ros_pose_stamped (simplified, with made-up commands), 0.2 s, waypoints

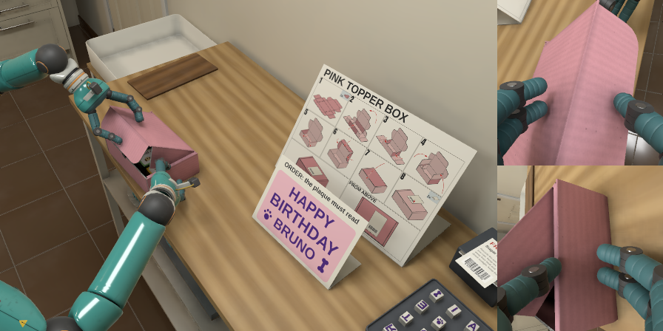R 556 -132 60, 48 74 -47, 5 -56 -83, 31, tips 0 -25 146, 12 23 146, -12 23 146. L 516 3 145, 42 -60 -68, -91 -27 -33, 59, tips 0 39 145, 12 -37 147, -12 -37 147. Base. Camera 240 -939 912, 41 60 -69, 83 -56 0
right_pose: {position: {x: 0.5563, y: -0.1324, z: 0.0601}, orientation: {x: -0.853, y: 0.096, z: -0.228, w: 0.461}}
right_gripper: {position: 0.0312}
right_thumb: {thumb_x: 0.0000, thumb_y: -0.0254, thumb_z: 0.1455}
right_index: {index_x: 0.0115, index_y: 0.0228, index_z: 0.1464}
right_middle: {middle_x: -0.0115, middle_y: 0.0229, middle_z: 0.1463}
left_pose: {position: {x: 0.5157, y: 0.0030, z: 0.1450}, orientation: {x: 0.695, y: -0.596, z: 0.389, w: 0.099}}
left_gripper: {position: 0.0587}
left_thumb: {thumb_x: 0.0000, thumb_y: 0.0388, thumb_z: 0.1455}
left_index: {index_x: 0.0115, index_y: -0.0368, index_z: 0.1466}
left_middle: {middle_x: -0.0115, middle_y: -0.0372, middle_z: 0.1466}
base: {forward: 0.0000, left: 0.0000, turn_left: 0.000}

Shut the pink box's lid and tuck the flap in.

right_pose: {position: {x: 0.5562, y: -0.1310, z: 0.0558}, orientation: {x: -0.855, y: 0.095, z: -0.228, w: 0.456}}
right_gripper: {position: 0.0295}
right_thumb: {thumb_x: 0.0000, thumb_y: -0.0246, thumb_z: 0.1451}
right_index: {index_x: 0.0115, index_y: 0.0221, index_z: 0.1463}
right_middle: {middle_x: -0.0115, middle_y: 0.0230, middle_z: 0.1463}
left_pose: {position: {x: 0.5297, y: 0.0038, z: 0.1347}, orientation: {x: 0.694, y: -0.596, z: 0.393, w: 0.096}}
left_gripper: {position: 0.0573}
left_thumb: {thumb_x: 0.0000, thumb_y: 0.0384, thumb_z: 0.1454}
left_index: {index_x: 0.0115, index_y: -0.0363, index_z: 0.1468}
left_middle: {middle_x: -0.0115, middle_y: -0.0362, middle_z: 0.1467}
base: {forward: 0.0000, left: 0.0001, turn_left: 0.000}
